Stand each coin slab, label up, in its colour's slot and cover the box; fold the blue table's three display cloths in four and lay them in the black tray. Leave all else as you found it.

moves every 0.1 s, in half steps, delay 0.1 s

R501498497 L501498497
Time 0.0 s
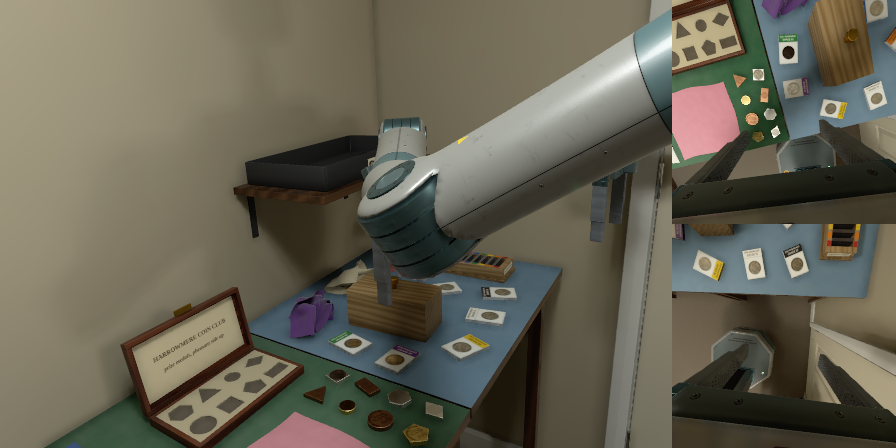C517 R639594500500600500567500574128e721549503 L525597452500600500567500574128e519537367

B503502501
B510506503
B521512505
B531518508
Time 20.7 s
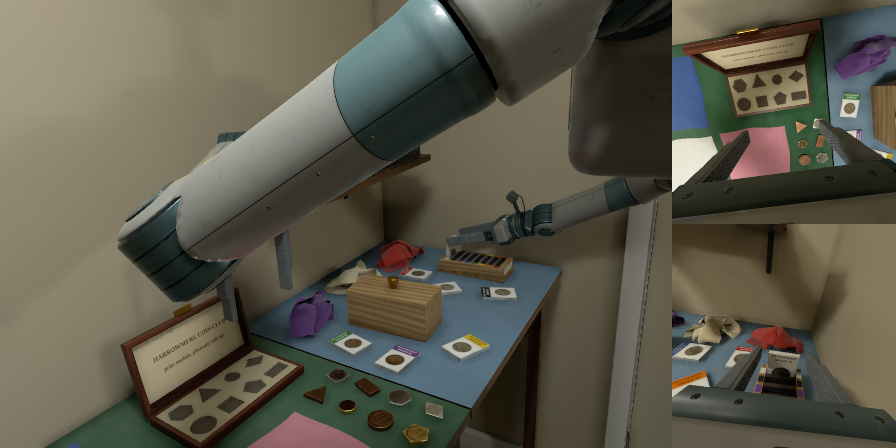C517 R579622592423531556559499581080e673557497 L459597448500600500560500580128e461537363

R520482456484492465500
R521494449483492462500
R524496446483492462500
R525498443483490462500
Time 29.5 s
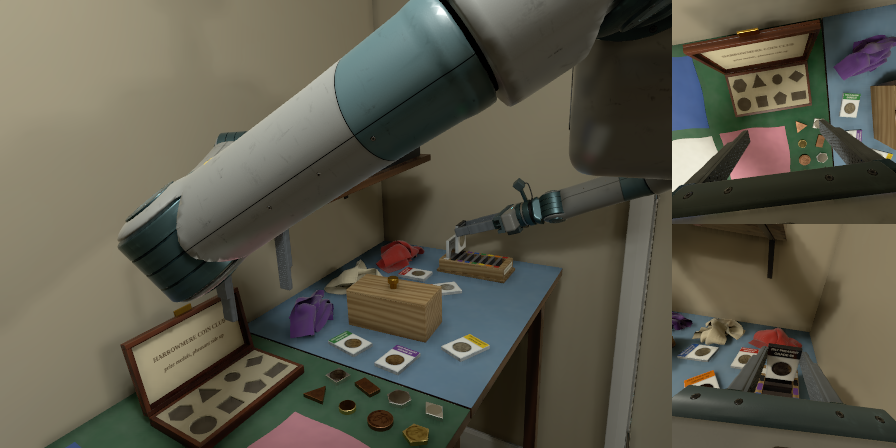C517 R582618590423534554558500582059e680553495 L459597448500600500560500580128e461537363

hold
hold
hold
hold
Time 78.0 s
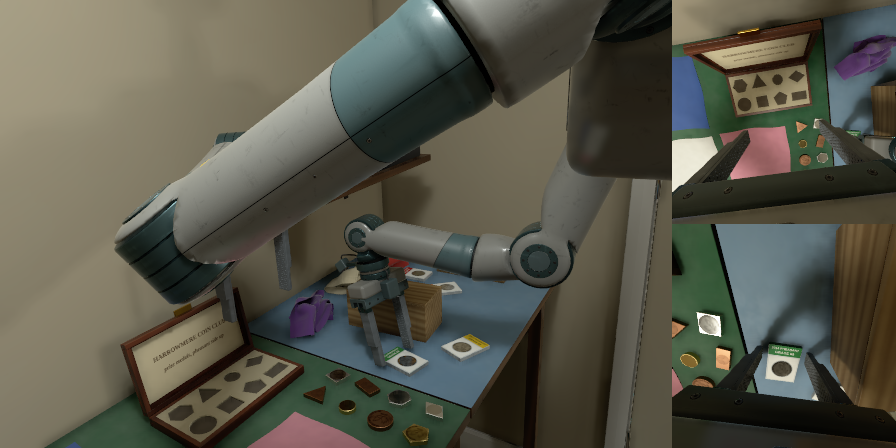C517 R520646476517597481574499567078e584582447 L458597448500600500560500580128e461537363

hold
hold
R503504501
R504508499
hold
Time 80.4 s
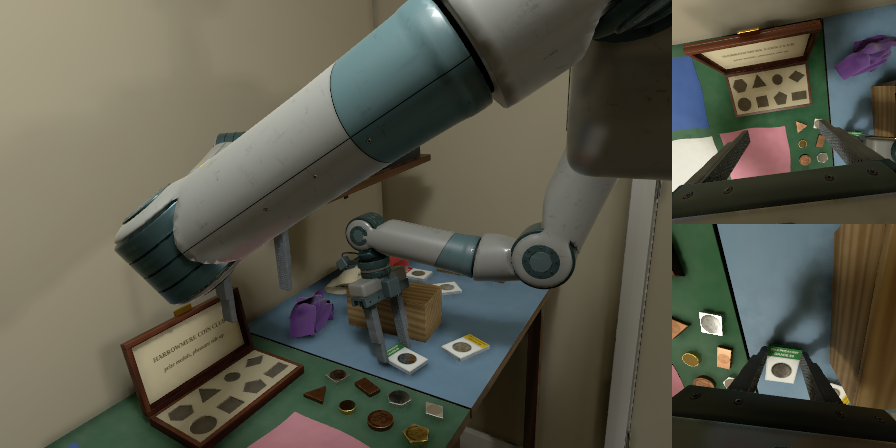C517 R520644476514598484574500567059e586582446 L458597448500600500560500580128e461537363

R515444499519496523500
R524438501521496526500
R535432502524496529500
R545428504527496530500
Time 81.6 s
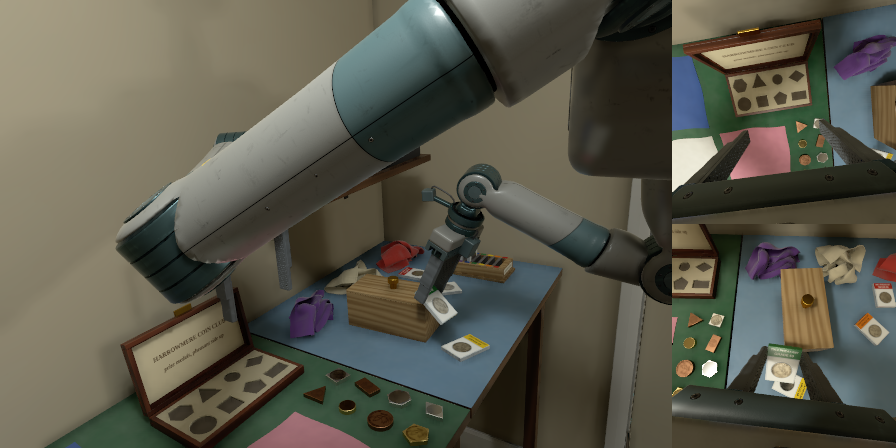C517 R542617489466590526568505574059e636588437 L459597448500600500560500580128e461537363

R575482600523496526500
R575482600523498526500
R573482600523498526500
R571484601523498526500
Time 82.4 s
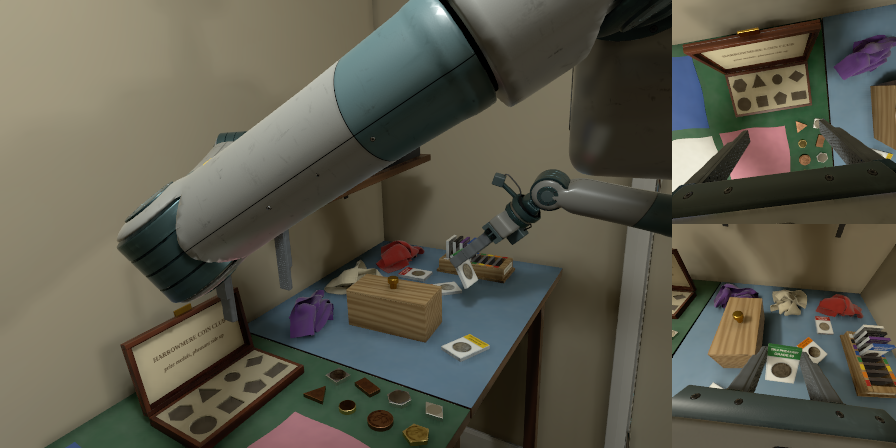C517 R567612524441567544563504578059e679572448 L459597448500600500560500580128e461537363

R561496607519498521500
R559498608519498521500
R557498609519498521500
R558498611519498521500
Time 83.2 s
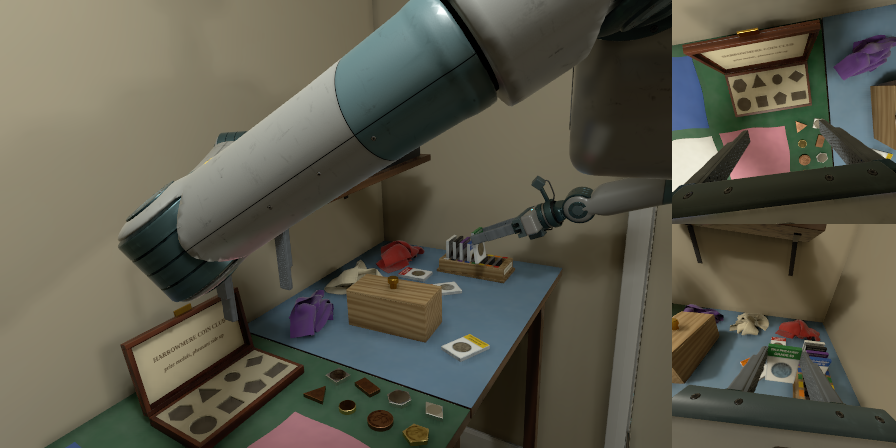C517 R587613561426540554559502581059e697550475 L459597448500600500560500580128e461537363

R539510590515498516500
R520520567
R503528548506500504500
R494528528
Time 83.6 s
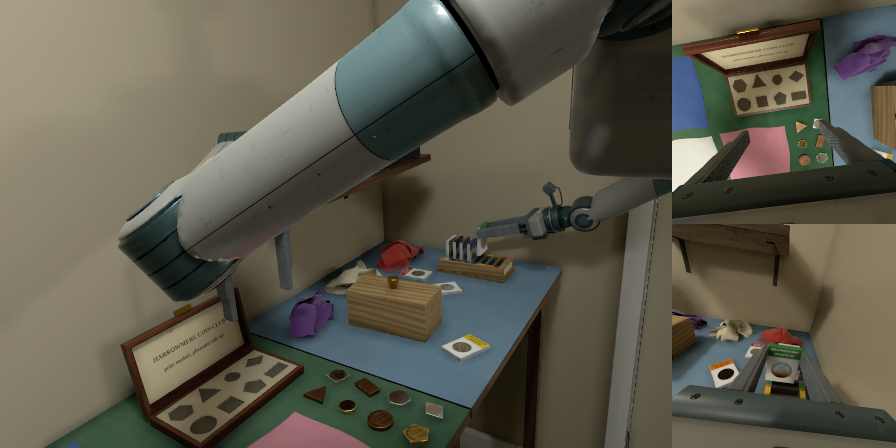C517 R595615577422528556558500582059e693543491 L459597448500600500560500580128e461537363

R491524516
R494512507
R497504503
hold
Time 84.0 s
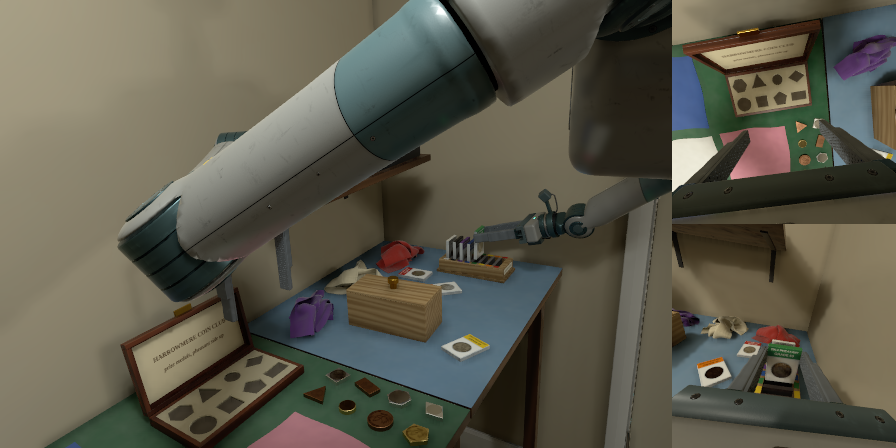C517 R593620582422527556558499581059e688546495 L459597448500600500560500580128e461537363

hold
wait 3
R500496494
hold
hold
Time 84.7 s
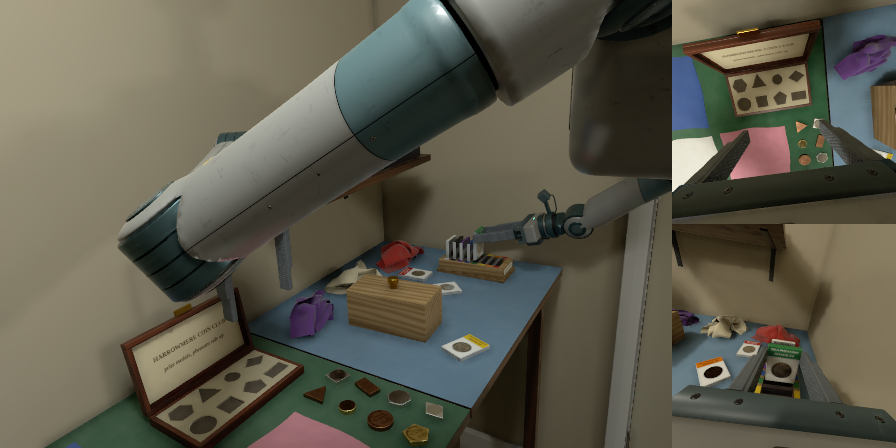C517 R593620582422527556558499581059e688546495 L459597448500600500560500580128e461537363

hold
R500498496
R500500496
R500506496
R500508496
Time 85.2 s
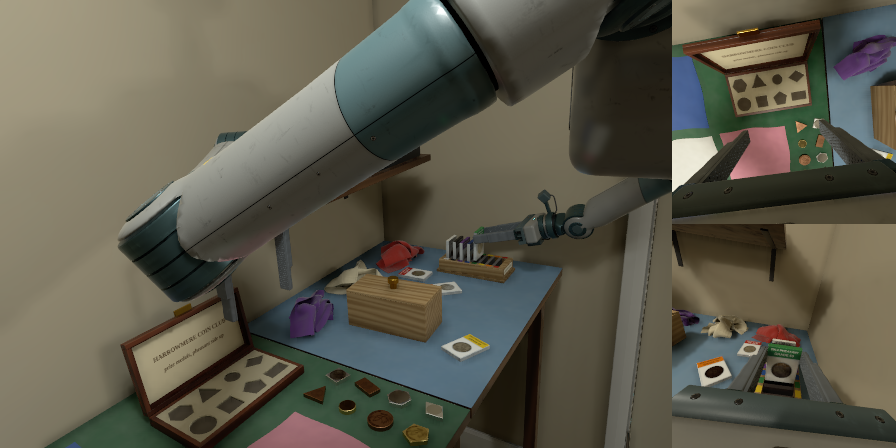C517 R593620582422527556558499581059e688546494 L459597448500600500560500580128e461537363

R501512497
R501510497
R501510497
R501508497
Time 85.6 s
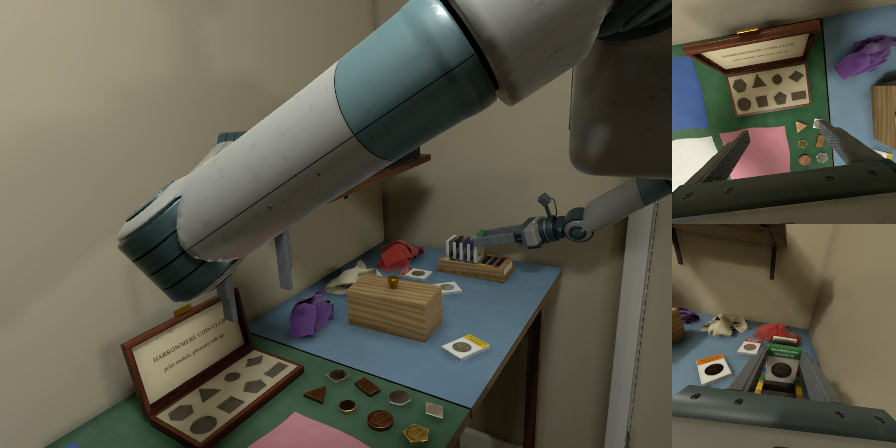C517 R593622581422527556558499581059e687547495 L459597448500600500560500580128e461537363

hold
hold
hold
R499500498
R499504498
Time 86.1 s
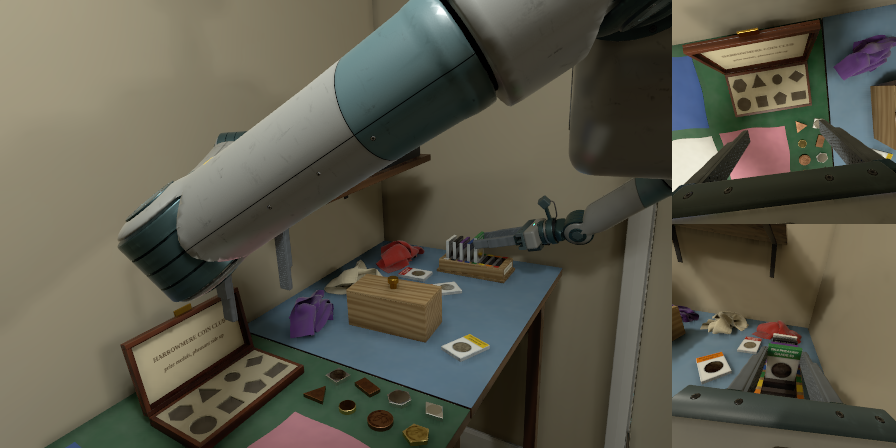C517 R593624581422527556558499581059e686548495 L459597448500600500560500580128e461537363

R499510498
R501514497
R500516496
R500516496
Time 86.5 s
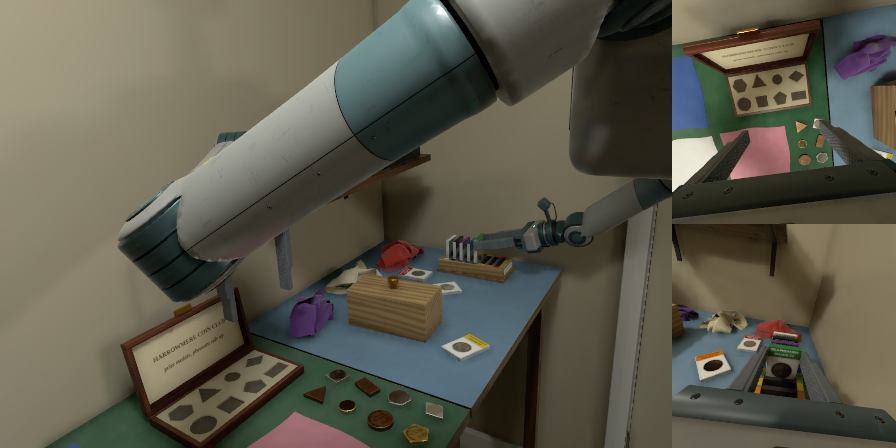C517 R593626582422527556558499581059e684549495 L459597448500600500560500580128e461537363

R499514498
R499510498
hold
hold
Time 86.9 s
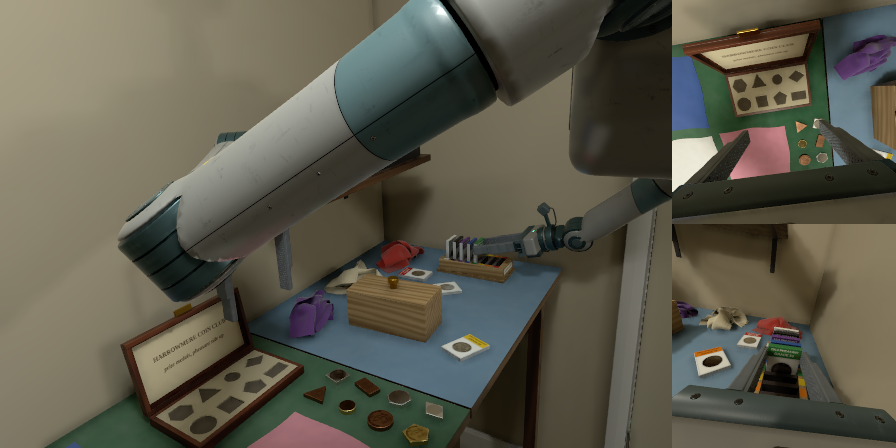C517 R593629582422527556558499581059e683551495 L459597448500600500560500580128e461537363

R501498497
hold
hold
R501496497500500500517
hold
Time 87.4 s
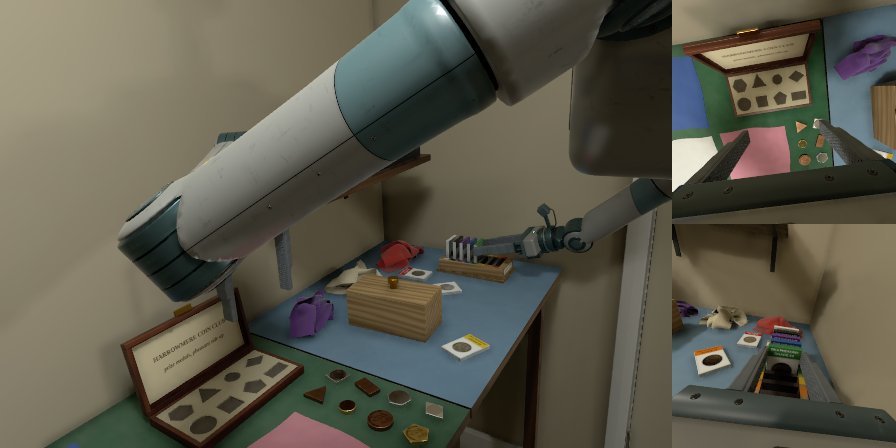C517 R593629581422527556558499581059e682551495 L459597448500600500560500580128e461537363

hold
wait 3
R502484495
R503468492500500500504
R505448485
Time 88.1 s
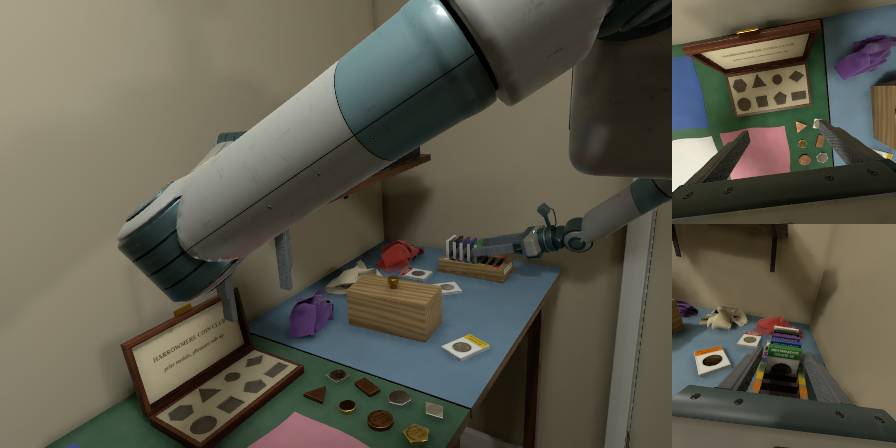C517 R593629581422527556558500581076e683550495 L459597448500600500560500580128e461537363

R504438477498502501500
R504448466488508502500
R499466458477516502500
R495484448470522501500
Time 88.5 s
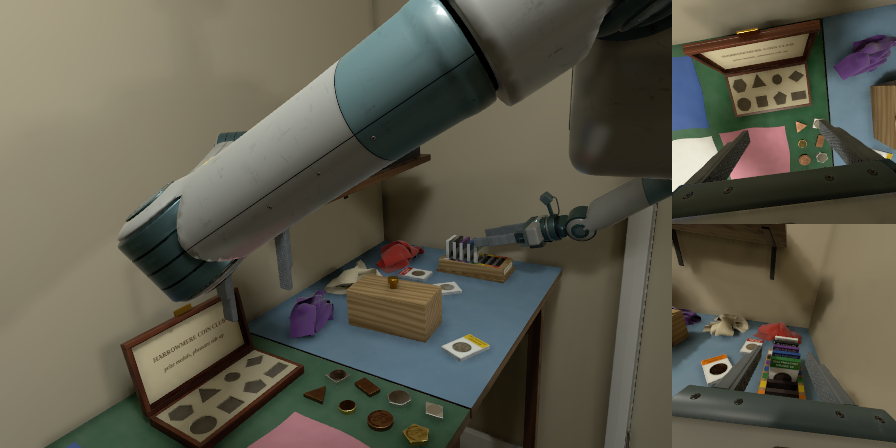C517 R594620579423528557560501580080e690546491 L459597448500600500560500580128e461537363

R493494443467524502500
R493498438467524502500
R493498436467524502500
R493500436467524502500
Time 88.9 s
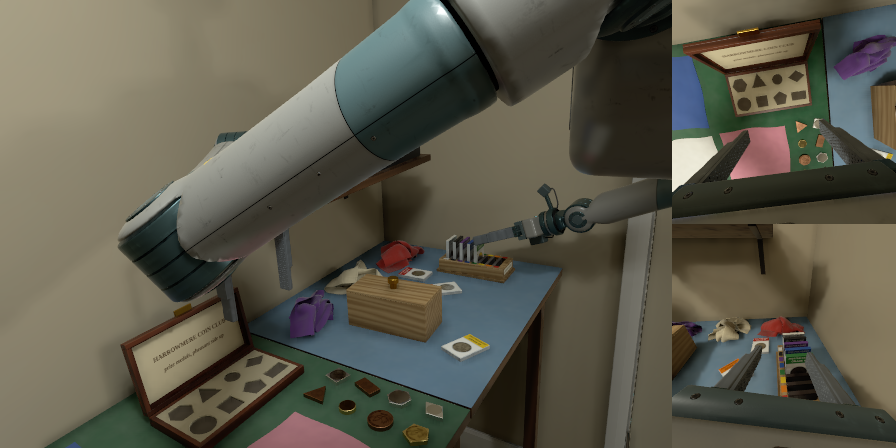C517 R593619570430539560570517570080e693553475 L459597448500600500559500580128e461537363

R493500436464526501500
R493502436464526501500
R492502435466526500500
R492502435466524500500
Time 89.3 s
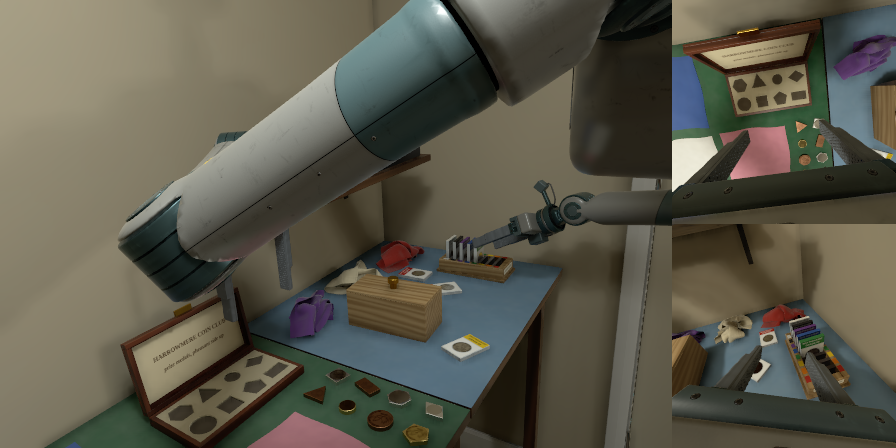C517 R591619559439551560579531554080e685567454 L459597448500600500560500580128e461537363

R493502436466524500500
R493504436465526503500
R490504435465526503500
R488506436466526500500
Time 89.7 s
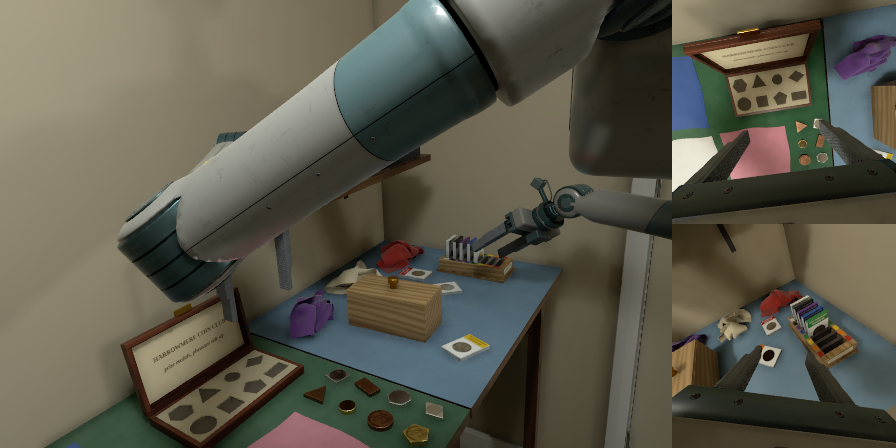C517 R590620548447563557585540534080e675575440 L459597448500600500560500580128e461537363

R486504435466524500500
R484506436466524500500
R484506437464524501500
R483506438464526501500
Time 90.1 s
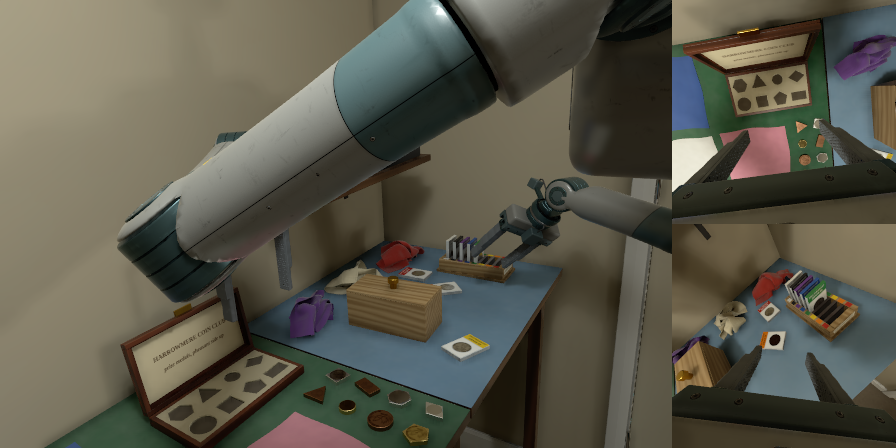C517 R587621537455573551588546512080e664580432 L459597448500600500560500580128e461537363

R483508440464526501500
R481508439464524501500
R481508439466524500500
R479508440464524501500
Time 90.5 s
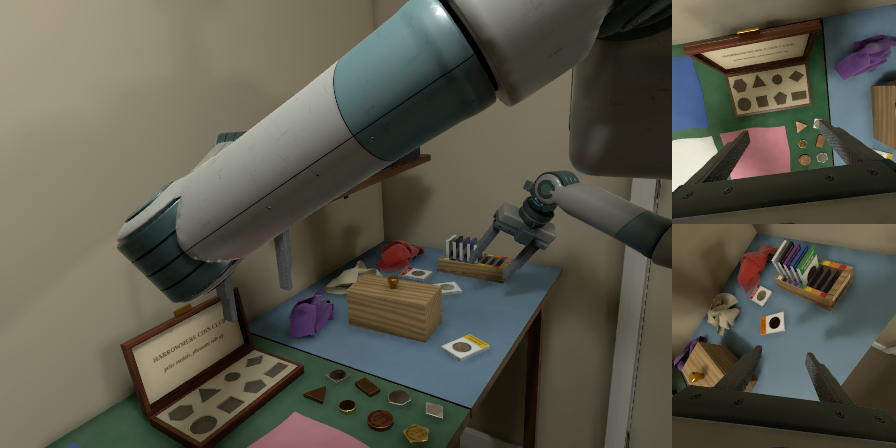C517 R584622527461583540587547488080e653584428 L459597448500600500560500580128e461537363

R479508440464524501500
R477508440464524501500
R475508441464524501500
R475510441466526500500
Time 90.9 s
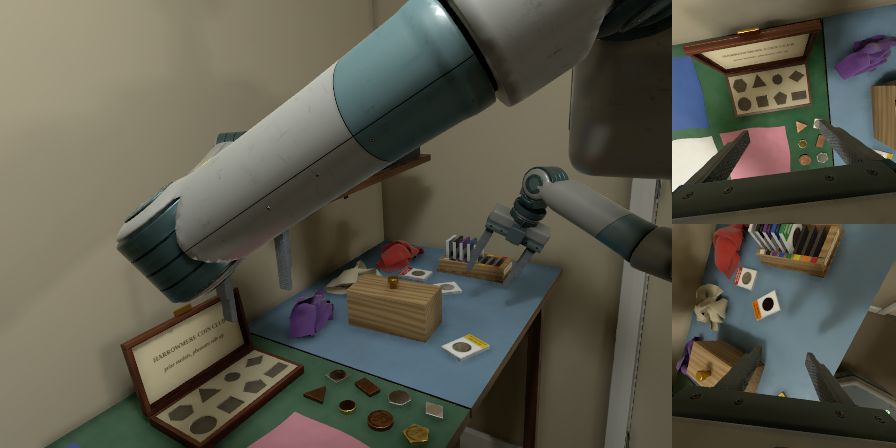C517 R580624517465589528584543466080e643586426 L459597448500600500560500580128e461537363

R475510441466526500500
R474508439464524501500
R474508439464524501500
R474508439465524503500e453502495
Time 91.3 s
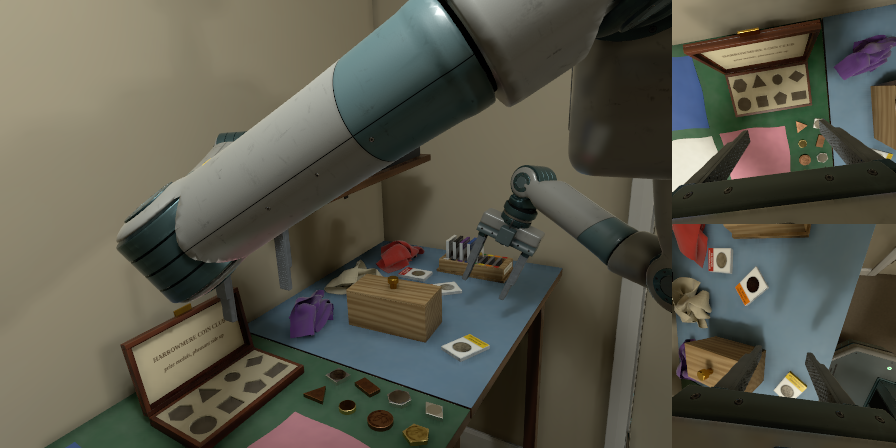C517 R575626507467593514577535446080e632587424 L459597448500600500560500580128e461537363

R474508439464524501500e472502500
R474506439464524501500e488502507
R475506441464524501500e493502509
R476508443464524501500e497502508
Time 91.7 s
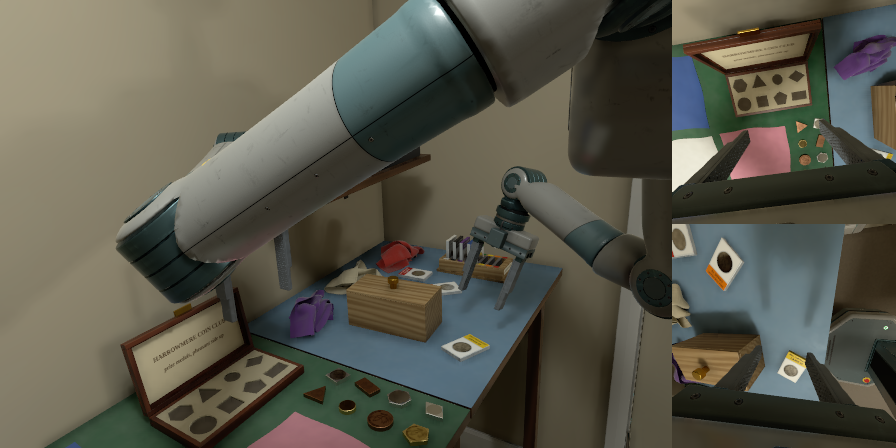C517 R570627497467594499567522429080e626587423 L459597448500600500560500580128e461537363

R477510445467524502500e501502508
R479514450468522501500e507502508
R481524456473520502500e513500506
R488538468481514501500e511498500
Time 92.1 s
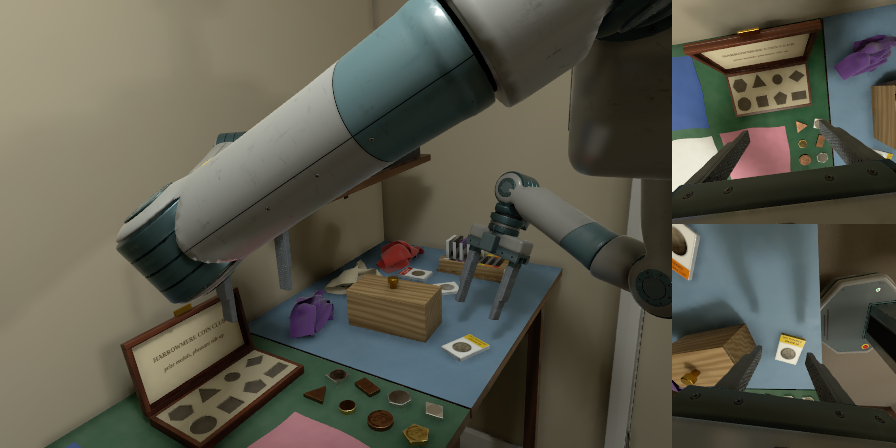C517 R566629487465592485556507417080e626588424 L459597448500600500560500580128e461537363

R492550479e509498495
R496550491
R499542496
R502526499
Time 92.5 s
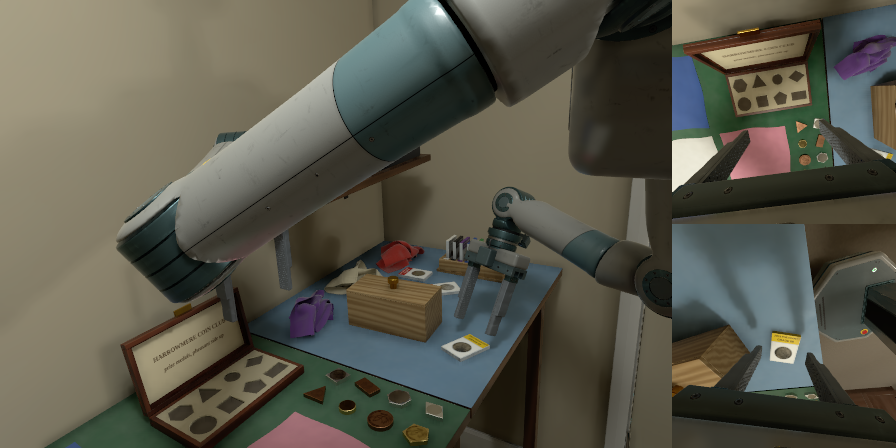C517 R564637483464591479550500414080e628587423 L459597448500600500560500580128e461537363

hold
hold
hold
hold
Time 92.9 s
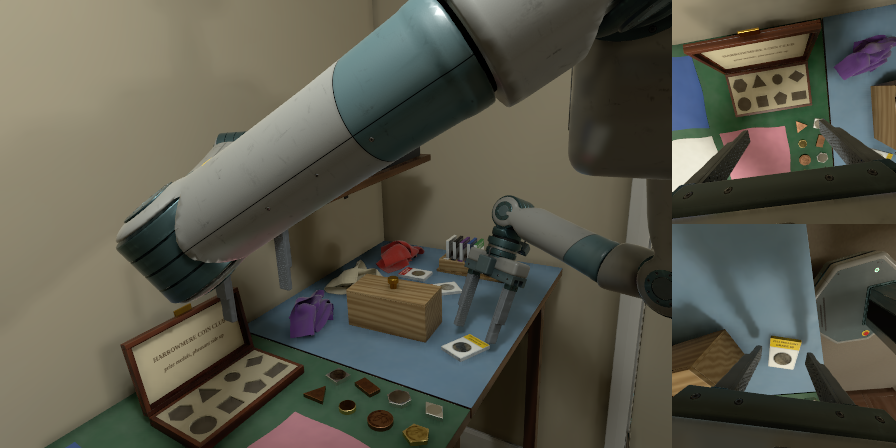C517 R564640483463591479550501414080e628587423 L459597448500600500560500580128e461537363

hold
hold
R503500501
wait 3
R500504500
R500510500500500500497
R500520500
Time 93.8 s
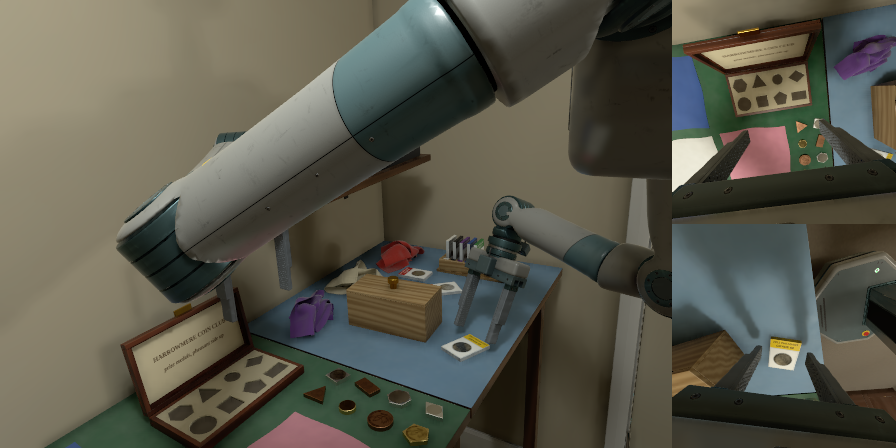C517 R564641484463591479550501414080e629587423 L459597448500600500560500580128e461537363

R502526499
R500526500
R500522500
hold
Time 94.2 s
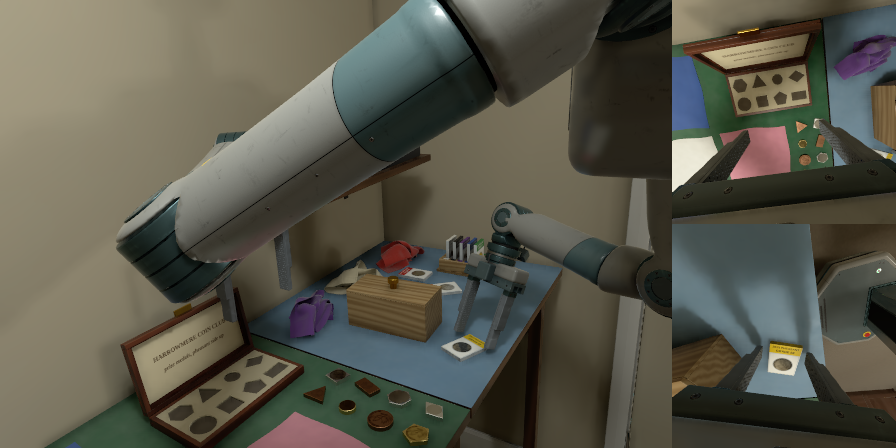C517 R564645484463591479551500414077e629587423 L459597448500600500560500580128e461537363

hold
hold
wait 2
R502500499500500500494
hold
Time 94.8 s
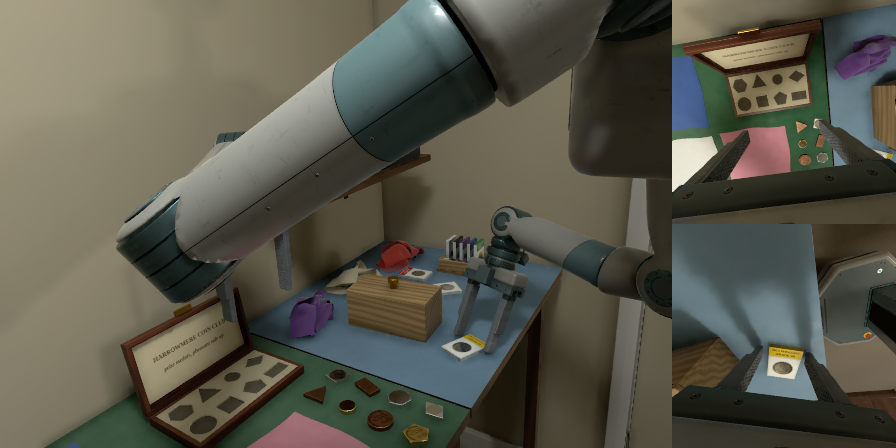C517 R563646484464591479551500414077e628587423 L459597448500600500560500580128e461537363

R502500499501500502494
hold
R502500499501500502494
hold
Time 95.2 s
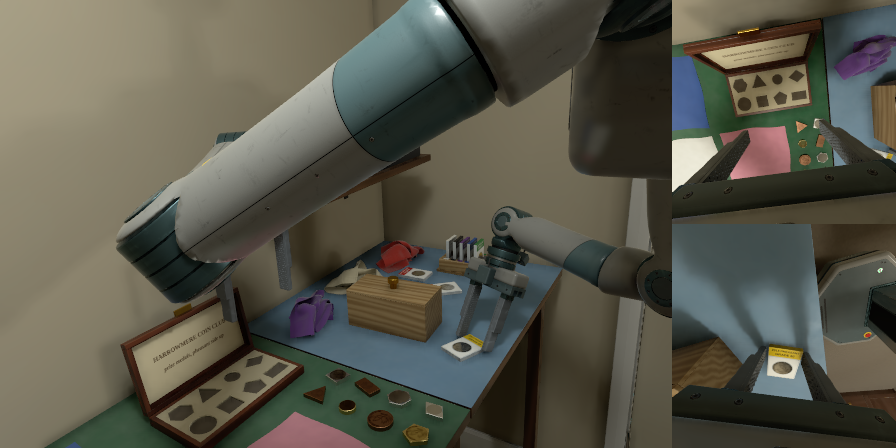C517 R564646483463591479551500414060e629587423 L459597448500600500560500580128e461537363

R500500500500500500494
hold
R500500500502500499494
hold
hold
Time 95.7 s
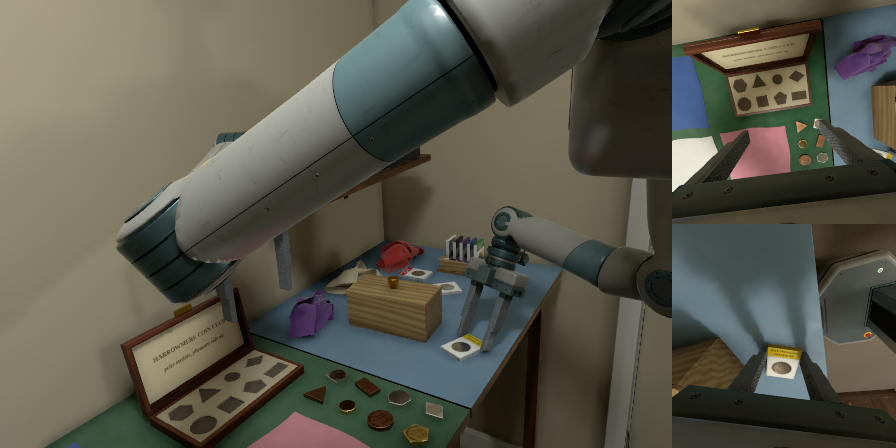C517 R563646484463591479551501414059e629587423 L459597448500600500560500580128e461537363

R502500499
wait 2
R502488499
R504474500
R505454502
R507440506
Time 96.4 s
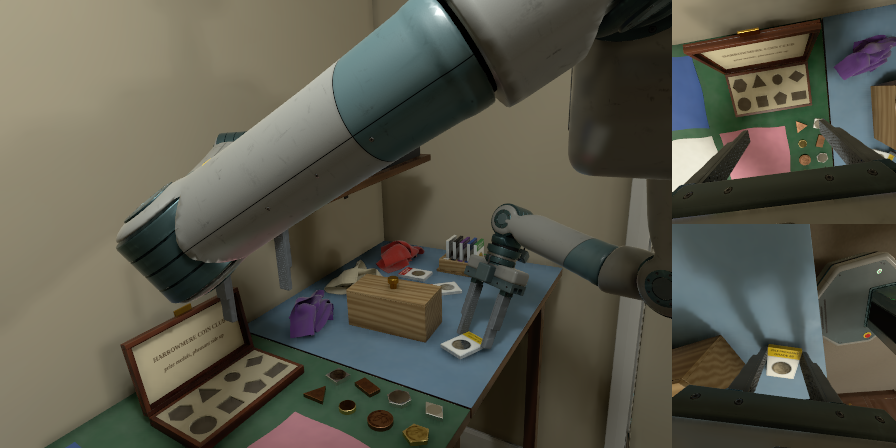C517 R564644484464591480551501414059e629587423 L459597448500600500560500580128e461537363

R510436515504496500500
R516442524509492501500
R521454537517484500500
R524466545525476499500
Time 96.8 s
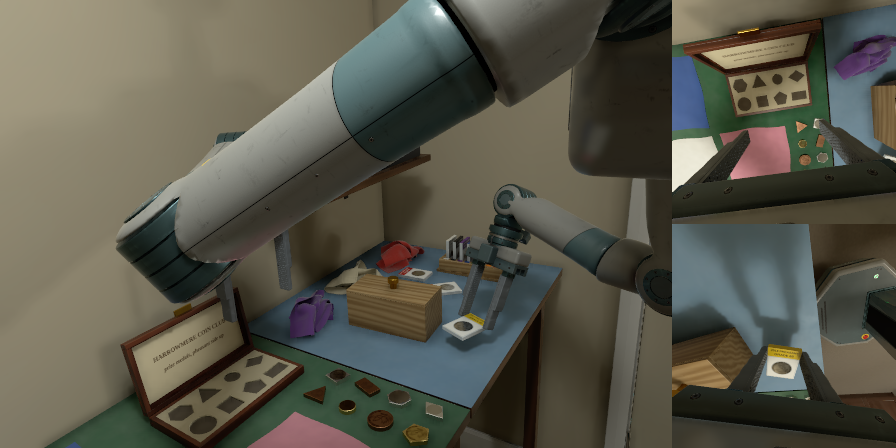C517 R566634487464592482553504415059e629588425 L459597448500600500560500580128e461537363

R526476552532472499500
R530482557534472500500
R531482559534472500500
R529482559534472500500
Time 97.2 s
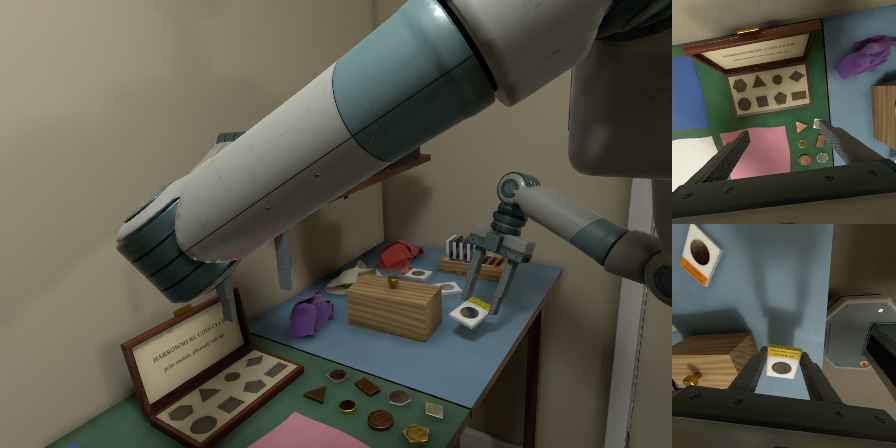C517 R570630496467594493566518427059e636587430 L459597448500600500560500580128e461537363

R529482559534470500500
R529482559534470500500
R530480561534472500500
R529480559535472502500
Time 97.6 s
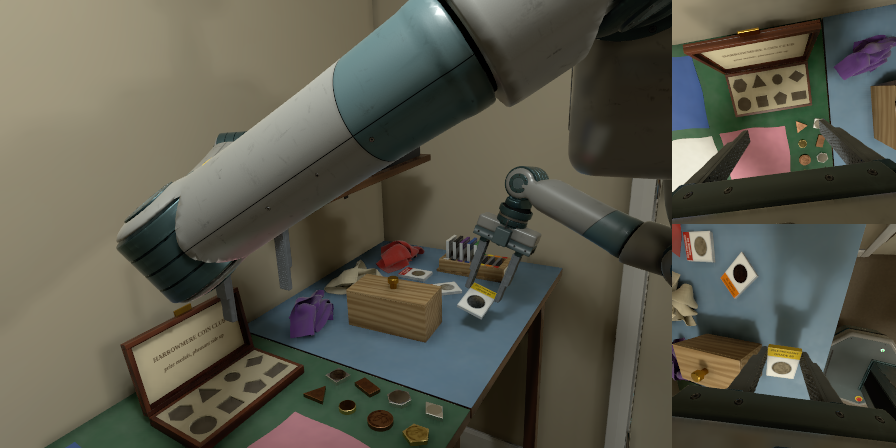C517 R575627506468595507577530444059e646586436 L459597448500600500560500580128e461537363

R529480559536472499500
R529480559536472499500
R529480559536472499500
R527480560534470500500
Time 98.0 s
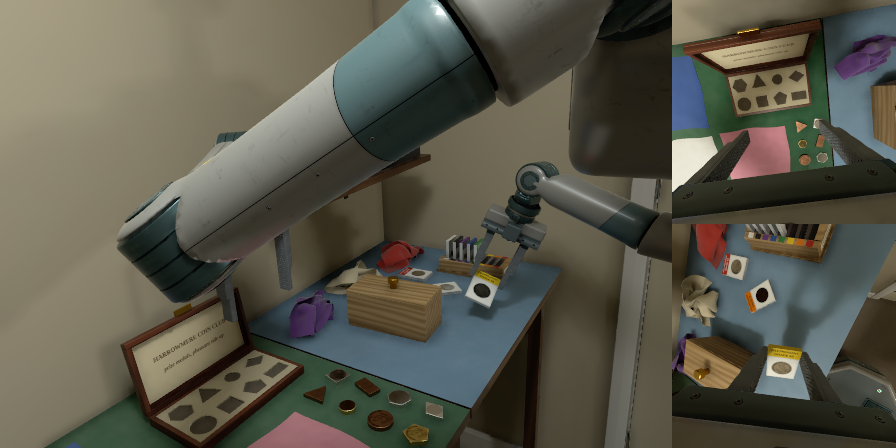C517 R580624517466592521585539465059e656583440 L459597448500600500560500580128e461537363

R527482558534470500500
R526482561534472500500
R525482559534472500500e562470528
R525482559536472499500
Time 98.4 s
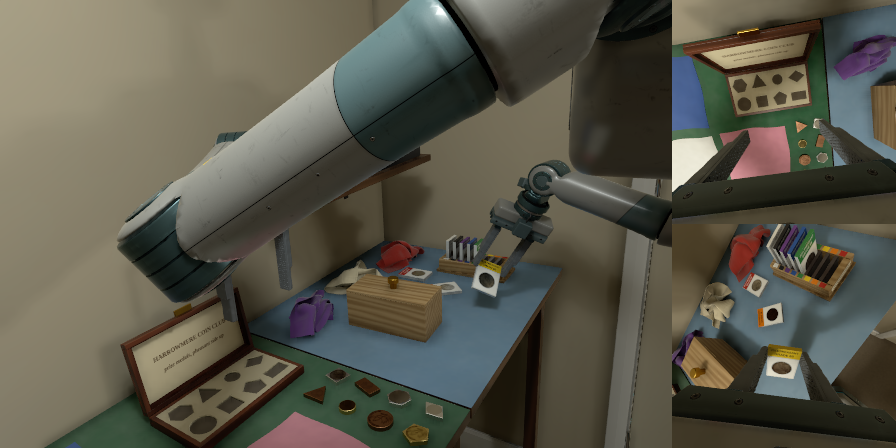C517 R585621527462587533590543489059e667579444 L459597448500600500560500580128e461537363

R523482560536472499500
R523484560536472499500
R522484562534472500500
R522484562534470500500
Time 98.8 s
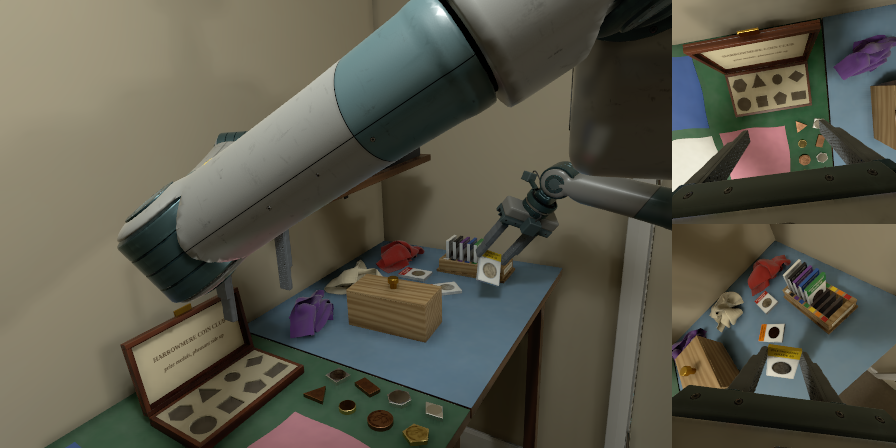C517 R589619538457579543590542513059e677573448 L459597448500600500560500580128e461537363

R522484562534470500500
R522484562536472499500
R519486561536472499500
R519488561536472499500
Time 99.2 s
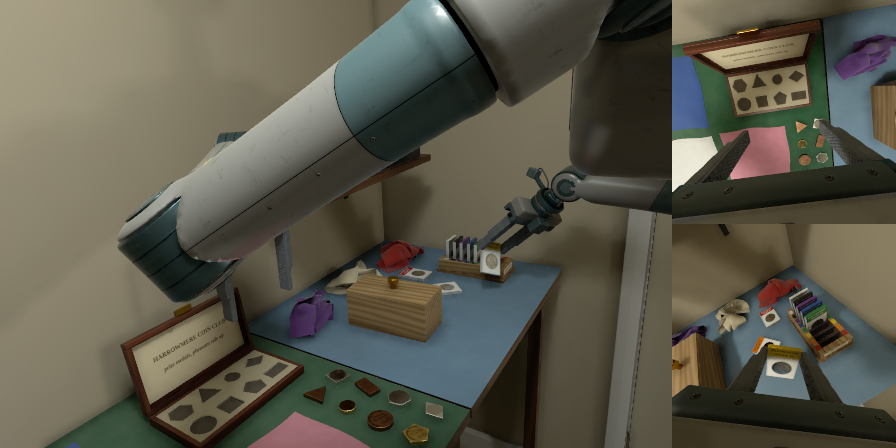C517 R592617549449570550586536537059e687566455 L459597448500600500560500580128e461537363

R519488559534472500500
R517488560534472500500
R519488561534472500500
R517488562536472499500
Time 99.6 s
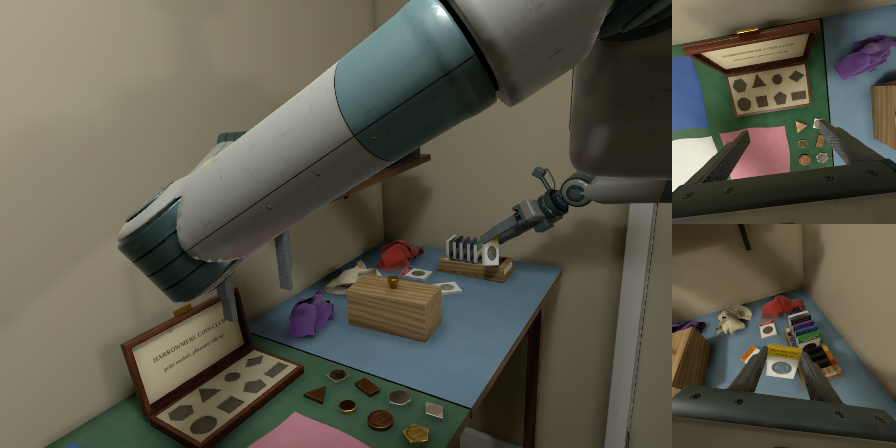C517 R595615560440559554578526558059e694557464 L459597448500600500560500580128e461537363

R519486559536472499500
R516486558536472499500
R516490554534472500500
R513494551533472498500
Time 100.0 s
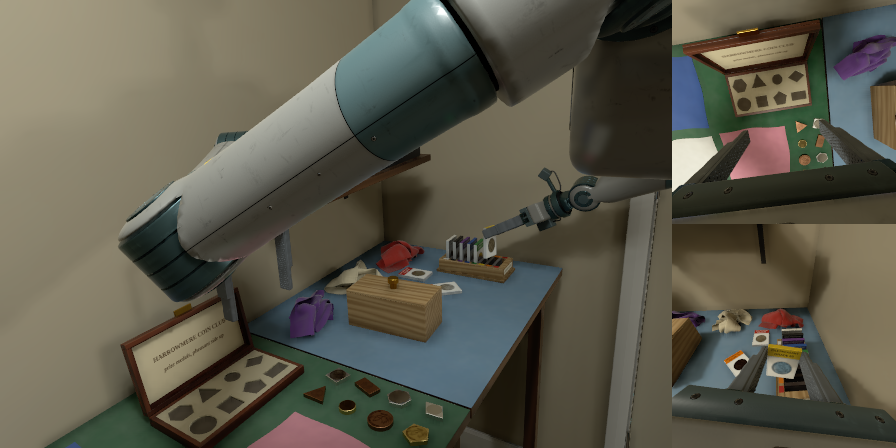C517 R598614570432548555567511574059e700544480 L459597448500600500560500580128e461537363

R506508543523480498500
R498522533515488499500
R493528520
R491526510
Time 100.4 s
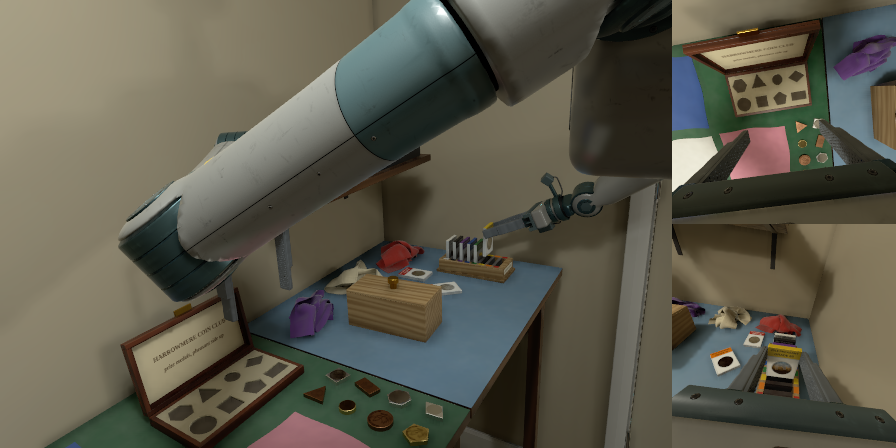C517 R599616578426542552558500582059e697535494 L459597448500600500560500580128e461537363

R494516502
R497506499
hold
hold
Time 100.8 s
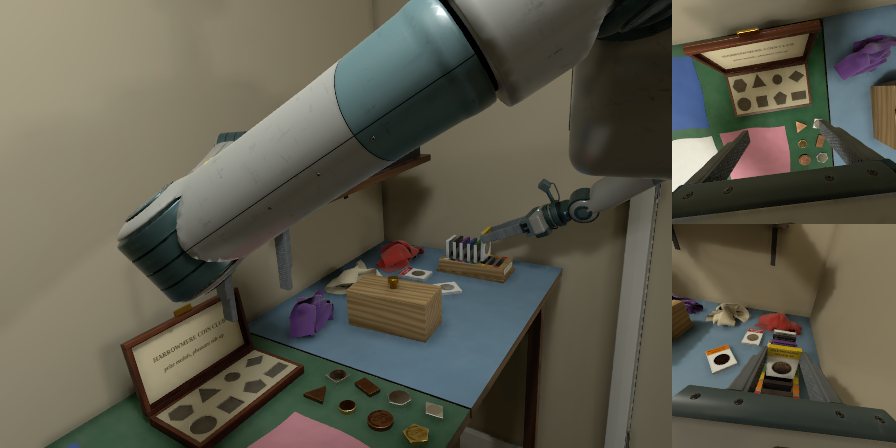C517 R598620579426542552558500582059e694537496 L459597448500600500560500580128e461537363

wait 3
R499494496
hold
R500496496
hold
hold
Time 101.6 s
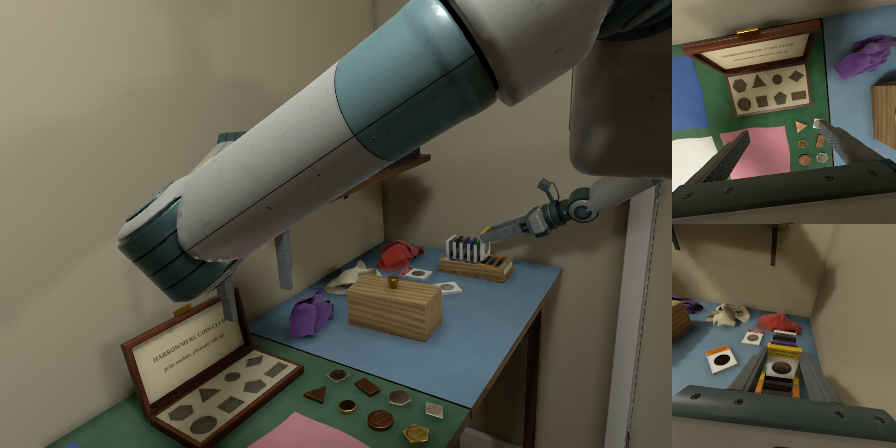C517 R598619579426542552558500582059e694537496 L459597448500600500560500580128e461537363

R500498496
R502502495
R502506493
R502510493
R502512495
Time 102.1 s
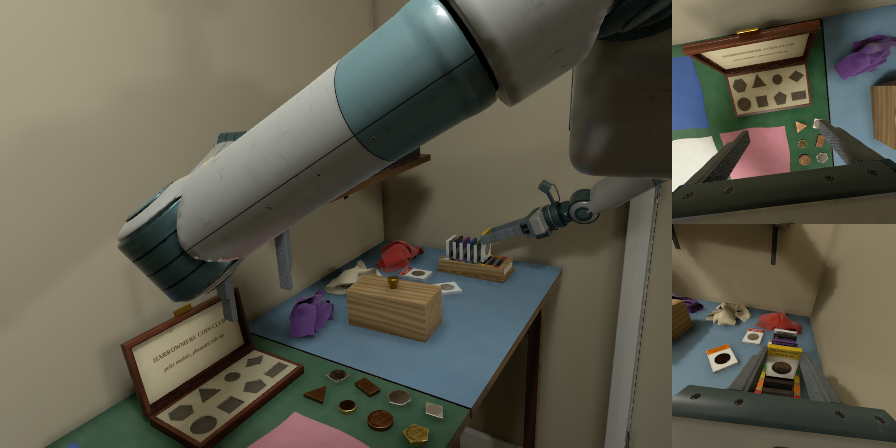C517 R598620578426542552558500582059e694538496 L459597448500600500560500580128e461537363

R502512495
R501510497
R501508497
hold
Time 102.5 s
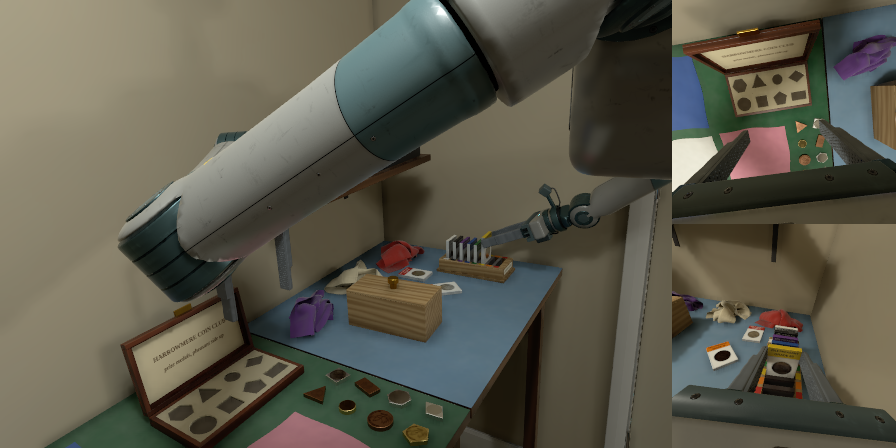C517 R598623578426542552558500582059e693539496 L459597448500600500560500580128e461537363

hold
hold
R501500497
R501504497
R499510498
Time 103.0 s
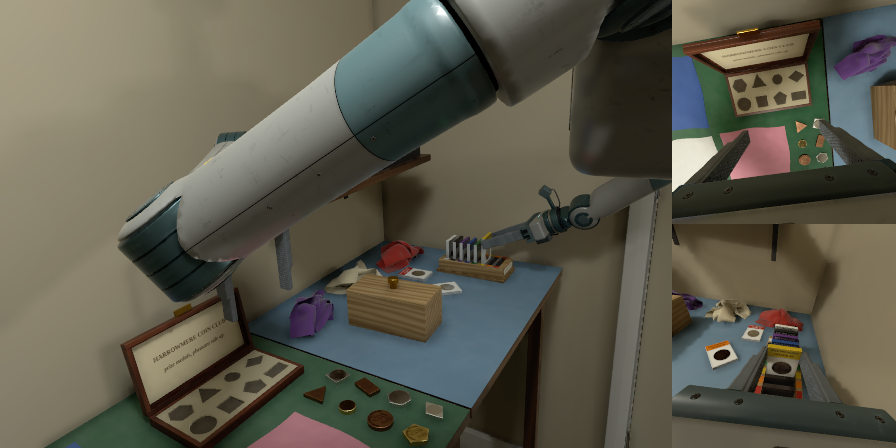C517 R598624578426542552558500582059e693539496 L459597448500600500560500580128e461537363

R499514498
R501516497
R501516497
R501514497
